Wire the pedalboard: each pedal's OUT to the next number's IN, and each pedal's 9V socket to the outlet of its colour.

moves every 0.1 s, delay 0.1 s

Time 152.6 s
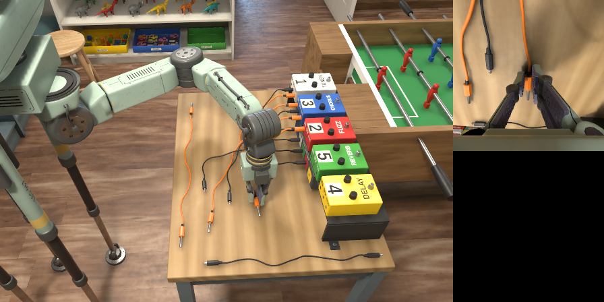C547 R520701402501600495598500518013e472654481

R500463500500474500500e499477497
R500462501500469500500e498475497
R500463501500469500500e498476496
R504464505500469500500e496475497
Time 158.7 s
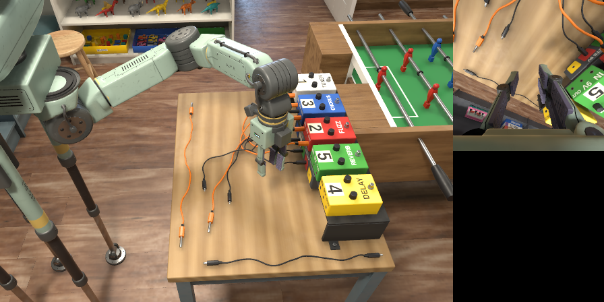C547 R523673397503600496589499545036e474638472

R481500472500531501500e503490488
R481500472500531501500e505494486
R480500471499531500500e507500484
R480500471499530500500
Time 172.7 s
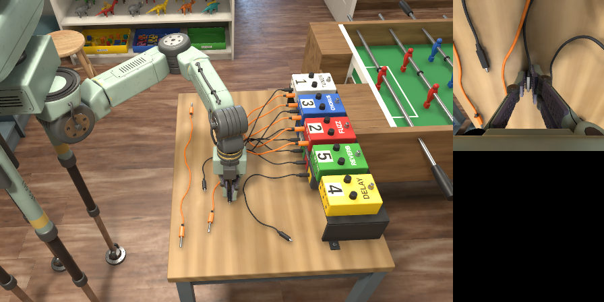C547 R502708408500600495600500500011e463654493

hold
hold
R500483500500498500500e499490500
R500466500500494500500e498479499
R500459501500484500500e497474498
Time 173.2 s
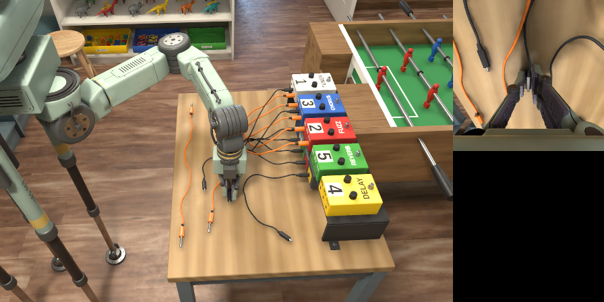C547 R502704408501600495600500503011e463649493

R500462500500475501500e496475499
R500463500500471501500e496474497
R502463500500471500500e496473495
R507464501500471500500e496474494
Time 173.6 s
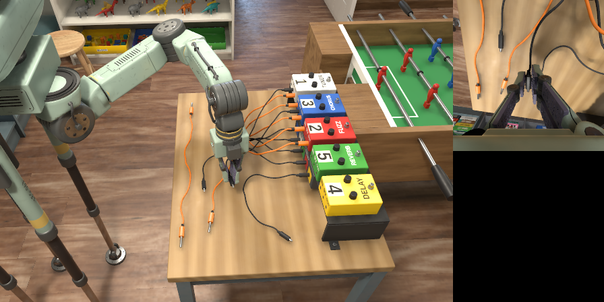C547 R502687408502600495592500538011e461638491

R514467502500470501500e498475491
R524476503500470501500e501479488
R532486503500471500500e504485487
R536493504500470499500e507490486
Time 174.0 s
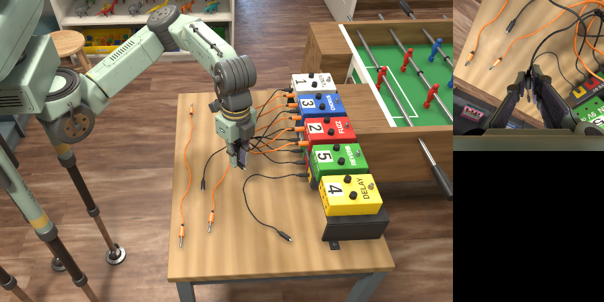C547 R510674409503600496567501575011e461629486

R537498505500470499500e508492485
R538500505500471499500e509494484
R539501505500470499500e511496482
R538501504501470499500e512497480
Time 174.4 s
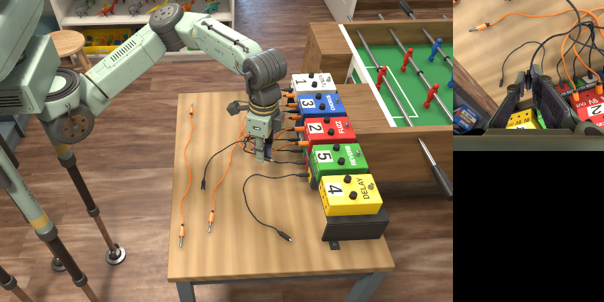C547 R526673411505600498527501596011e466626479

R537503504501473500500e513500479
R538511504500483499500e515507480
R538520505500493499500e516514482
R525524503e511515490
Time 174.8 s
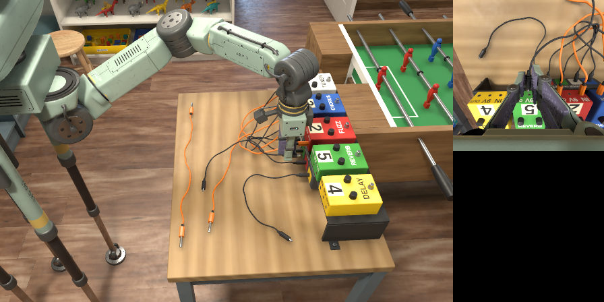C547 R542676413505600500495500600011e472629470

R512523501500500499500e506512498
R503515500
hold
hold
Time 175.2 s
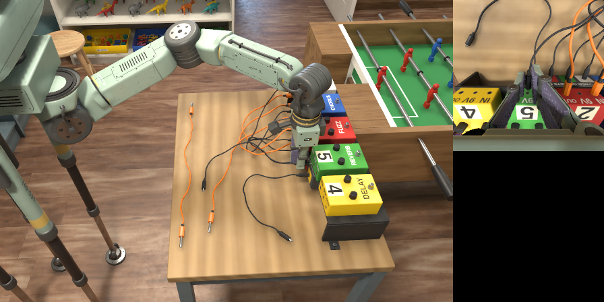C547 R547684414505600500494500600011e474632470

hold
R503500499
R505500498
R506500499
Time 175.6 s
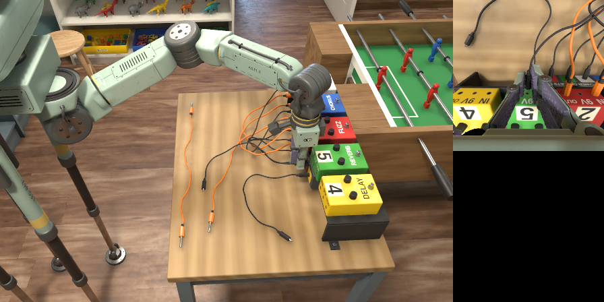C547 R548684414505600500495500600011e474633469

R507500500
R508500500500500499500
R509500500500500498500
R512500500500500497500
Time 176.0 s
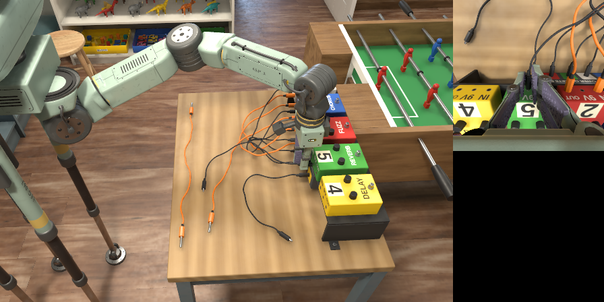C547 R550684414505600500495500600011e476633467

R513500500500500495500
R510500500
hold
hold
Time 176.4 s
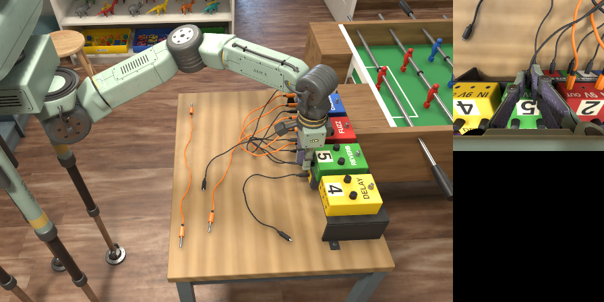C547 R551684414506600501494500600011e476634466

R504500500499500498500
R500500500499500500500
R499500500
hold
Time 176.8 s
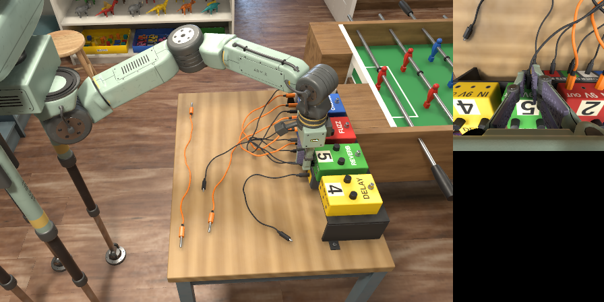C547 R551684414506600500494500600011e476634467

hold
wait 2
R498500500
hold
hold
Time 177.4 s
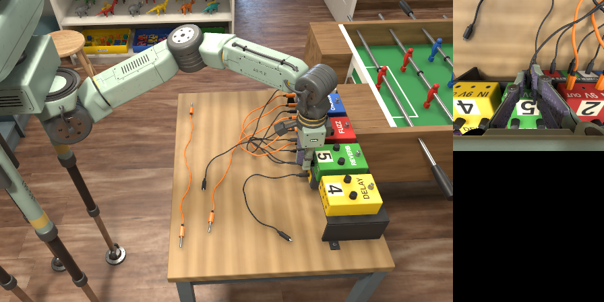C547 R551684414506600500494501600011e475634467

R498500500500500501510
R498500500500500501506
hold
hold
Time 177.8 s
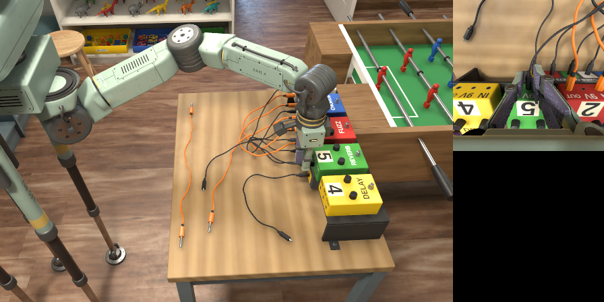C547 R551684413506600500494501600017e475634467

R497491497e499492497
R490475492e496484496
R483470479500505500519e497483492
R480479460500513500500e502489484
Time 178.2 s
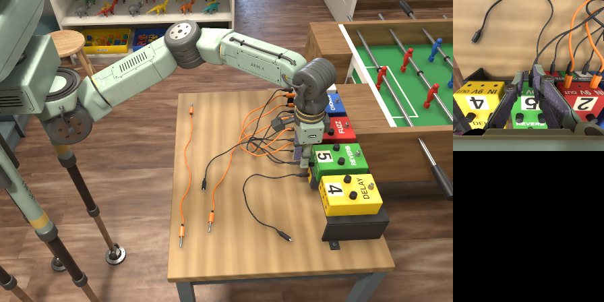C547 R547676409506600500497501600017e474629466

R478491446501521500500e507495477
R478499442501526500500e510501474
R479511445500530500500e511508477
R483529455499530501500e511516483
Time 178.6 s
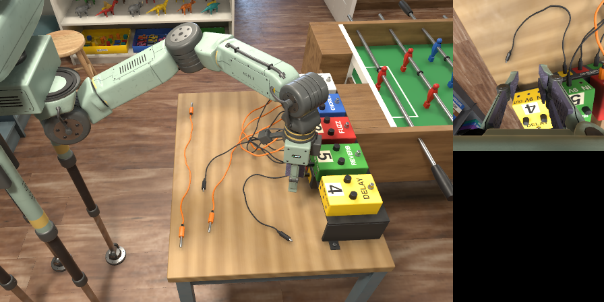C547 R538675386506600499534499594036e478629456

R489544471499528501500e510523493
R495552487500527500500e508527502
R499547498500520500500
R500537501499509500500
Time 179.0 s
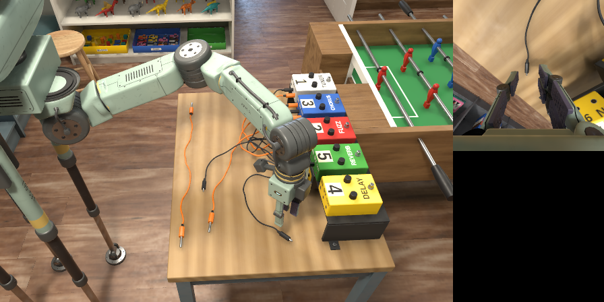C547 R535697378504600497567500574036e482639454

R500522500
R500509500
hold
hold
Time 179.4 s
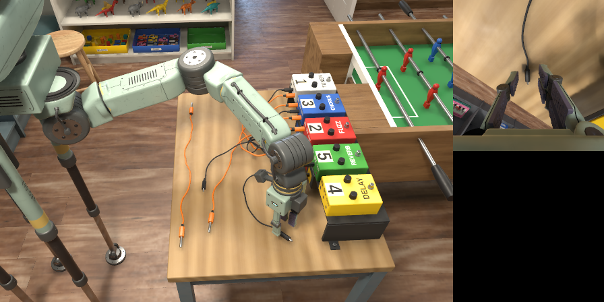C547 R535701378504600496567500574036e482643455

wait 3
R501499501
hold
R501500500
hold
hold
